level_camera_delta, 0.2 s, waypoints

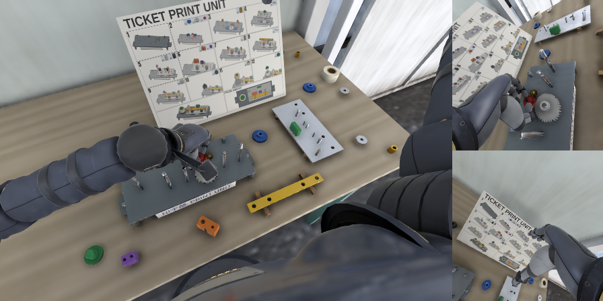R 40 159 443, 0 100 0, -42 0 91, 96, tips 15 -12 123, 21 106 124, 4 106 125, -13 107 122, -28 104 102. L -65 473 279, 2 100 4, -43 4 -90, 6, tips 18 -32 106, 18 -61 108, 7 -45 63, -10 -43 56, -22 -41 51. Base. Head -25 57. Camera 1369, 0 84 54, 100 0 0

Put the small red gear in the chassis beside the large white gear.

R500500500500500500500 L500505500500500500494t500495497i501507497m500501500r500501500l500500500
